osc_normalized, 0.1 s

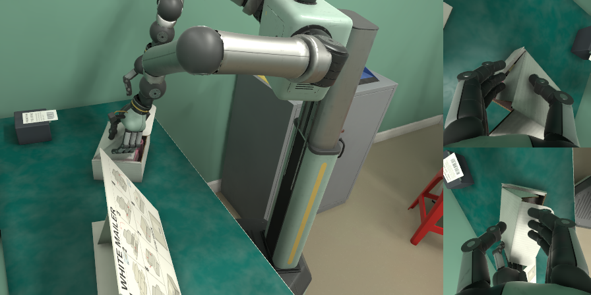R 540 -75 1036, 32 -6 -94, -94 -14 -31, 37, tips 0 -28 145, 23 27 147, 0 27 147, -23 27 146. L 601 91 949, 47 -5 -88, 50 -80 32, 40, tips 0 30 145, 23 -28 146, 0 -28 146, -23 -28 147. Base. Camera 498 1056 1622, -19 -80 -57, -98 15 12

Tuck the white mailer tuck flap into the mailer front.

[-0.026, 0.063, -0.041, 0.042, 0.019, -0.099, 0.39, 0.000, 0.000, 0.000, 0.000, 0.000, 0.000, 0.000, 0.000, 0.000, 0.000, 0.000, 0.000, 0.000, 0.000, 0.000, 0.000, 0.000, 0.000, 0.40, 0.000, 0.000, 0.000, 0.000, 0.000, 0.000, 0.000, 0.000, 0.000, 0.000, 0.000, 0.000, 0.000, 0.000, 0.000]
